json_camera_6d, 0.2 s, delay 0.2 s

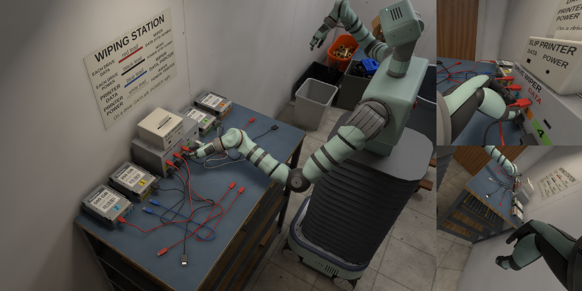R 477 -480 1727, -9 58 81, -84 38 -37, 19, tips 12 17 104, 12 61 105, 6 36 62. L -117 23 1441, -72 1 69, 55 -60 59, 8, tips 13 -25 104, 13 -55 105, 6 -37 62. Base. Camera 1132, 0 -70 -71
{"right": {"position": [0.477, -0.480, 1.727], "rotation": [0.527, 0.716, -0.457, -0.845, 0.385, -0.372], "gripper": 0.019, "thumb": [0.012, 0.017, 0.104], "index": [0.012, 0.061, 0.105], "middle": [0.006, 0.036, 0.062]}, "left": {"position": [-0.117, 0.023, 1.441], "rotation": [-0.416, -0.804, -0.426, 0.549, -0.595, 0.586], "gripper": 0.008, "thumb": [0.013, -0.025, 0.104], "index": [0.013, -0.055, 0.105], "middle": [0.006, -0.037, 0.062]}, "base": [0.000, 0.000, 0.000]}

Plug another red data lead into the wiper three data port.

{"right": {"position": [0.477, -0.480, 1.727], "rotation": [0.527, 0.717, -0.456, -0.845, 0.385, -0.372], "gripper": 0.019, "thumb": [0.012, 0.017, 0.104], "index": [0.012, 0.061, 0.105], "middle": [0.006, 0.036, 0.062]}, "left": {"position": [-0.119, 0.021, 1.442], "rotation": [-0.424, -0.796, -0.433, 0.527, -0.605, 0.597], "gripper": 0.001, "thumb": [0.013, -0.028, 0.105], "index": [0.013, -0.050, 0.105], "middle": [0.006, -0.037, 0.063]}, "base": [0.000, 0.000, 0.000]}
